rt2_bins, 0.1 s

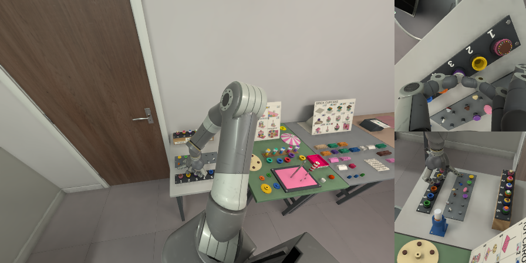R 425 -142 31, 0 0 -100, 90 44 0, 7, tips 0 -17 154, 30 119 162, 0 12 155, -30 120 161. Camera 8 112 826, 64 -41 -65, -54 -84 0

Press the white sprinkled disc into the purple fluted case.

0 128 128 128 128 128 128 243 128 128 128 128 128 128 128 128 128 128 126 129
